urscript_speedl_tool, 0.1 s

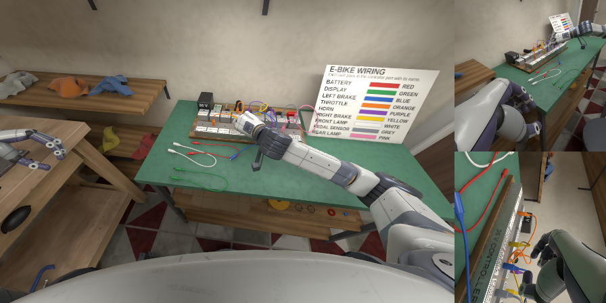R 85 422 470, 26 53 81, -91 -16 39, 13, tips 18 27 106, 17 66 108, 7 44 74, -10 40 66, -22 39 59. L -495 353 241, 50 84 -22, -61 15 -78, 24, tips 15 -28 124, 21 -66 125, 4 -66 125, -12 -67 122, -27 -69 109. Base. Camera 536, 0 79 61, 100 0 0

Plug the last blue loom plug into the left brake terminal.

speedl(in_tool([0.040, -0.036, -0.103, 0.52, 0.62, 0.59]), a=5) # right
rq_move(220) # right
set_thumb([0.000, 0.000, 0.000]) # right
set_index([0.000, 0.000, 0.000]) # right
set_middle([0.000, 0.000, 0.000]) # right
set_ring([0.000, 0.000, 0.000]) # right
set_little([0.000, 0.000, 0.000]) # right
speedl(in_tool([0.000, 0.000, 0.000, 0.00, 0.00, 0.00]), a=5) # left
rq_move(193) # left
set_thumb([0.000, 0.000, 0.000]) # left
set_index([0.000, 0.000, 0.000]) # left
set_middle([0.000, 0.000, 0.000]) # left
set_ring([0.000, 0.000, 0.000]) # left
set_little([0.000, 0.000, 0.000]) # left
set_base([0.000, 0.000, 0.00])
